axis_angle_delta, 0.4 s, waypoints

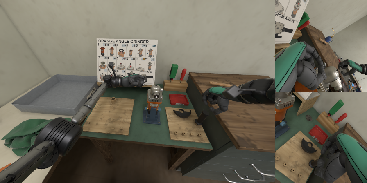R 417 -303 203, 0 0 -100, 100 8 0, 7, tips 17 31 106, 18 62 108, 7 44 74, -10 40 66, -22 39 60. L 570 -43 229, -65 -76 7, -76 65 6, 0, tips 18 -39 106, 19 -52 108, 7 -45 65, -10 -43 57, -22 -41 53. Base. Head 0 31. Camera 155 0 515, 77 0 -64, 0 -100 0

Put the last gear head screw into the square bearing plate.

right position: 0.0 0.0 0.0; rotation: 0.92 0.09 -0.38 0.1; gripper: 0.7; thumb: 0.0 0.0 0.0; index: 0.0 0.0 0.0; middle: 0.0 0.0 0.0; ring: 0.0 0.0 -0.1; little: 0.0 0.0 0.0
left position: -0.5 -0.7 -0.2; rotation: -0.69 0.72 0.00 0.7; thumb: 0.1 -0.2 -0.1; index: 0.1 0.4 -0.2; middle: 0.0 0.0 0.0; ring: 0.0 0.1 0.0; little: 0.0 0.0 0.0
base: 0.0 0.0 0.0
